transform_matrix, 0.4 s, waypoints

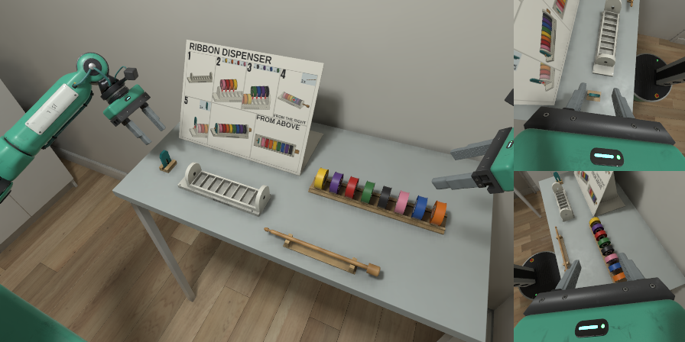R 658 -350 232, 21 68 -71, 97 -24 6, 74. L 612 342 136, 0 -60 -80, -100 0 0, 50. Base. Camera 150 -261 695, 58 37 -73, 45 -89 -9
right matrix: 0.132 0.969 0.207 0.658 0.698 -0.240 0.675 -0.350 0.704 0.055 -0.708 0.232; gripper: 0.074
left matrix: -0.003 -1.000 -0.005 0.612 -0.802 0.005 -0.597 0.342 0.597 0.003 -0.802 0.136; gripper: 0.050
base: 0.000 0.000 0.000

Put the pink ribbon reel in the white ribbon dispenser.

right matrix: -0.003 1.000 0.005 0.717 0.814 0.000 0.581 -0.311 0.581 0.006 -0.814 0.119
left matrix: -0.001 -1.000 -0.003 0.613 -0.803 0.003 -0.596 0.342 0.596 0.002 -0.803 0.132
